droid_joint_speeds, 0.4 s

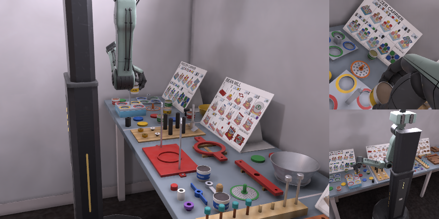R joints -87 6 108 -38 -104 69, 228 434 175, 1 0 -100, 100 7 1, 44, tips 20 24 149, 31 86 150, 8 87 150, -14 51 67. Torso joints 786. Base. Camera -229 -1366 600, 33 90 -29, 94 -33 2

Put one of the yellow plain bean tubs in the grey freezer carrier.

[-0.31, -0.02, -0.35, 0.00, 0.07, 0.55, 0.75, 0.000, 0.000, 0.000, 0.000, 0.000, 0.000, 0.000, 0.000, 0.000, 0.000, 0.000, 0.000, 0.000, 0.000, 0.000, 0.000]
